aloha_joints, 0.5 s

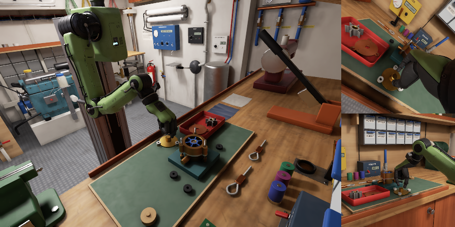R joints 7 10 117 -89 16, 498 -224 956, 0 -1 -100, 97 -25 0, 17, tips 15 25 125, 15 69 125, 6 44 74, -10 40 66. Torso joints 802. Camera 772 -700 1347, -41 77 -48, 90 44 -6
[0.129, 0.176, 2.042, -1.549, 0.279, 0.17, 0.015, 0.025, 0.125, 0.015, 0.069, 0.125, 0.006, 0.044, 0.074, -0.010, 0.040, 0.066, 0.802]

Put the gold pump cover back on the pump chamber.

[0.098, 0.174, 1.998, -1.471, 0.288, 0.18, 0.015, 0.025, 0.125, 0.015, 0.069, 0.125, 0.006, 0.043, 0.074, -0.010, 0.040, 0.065, 0.802]
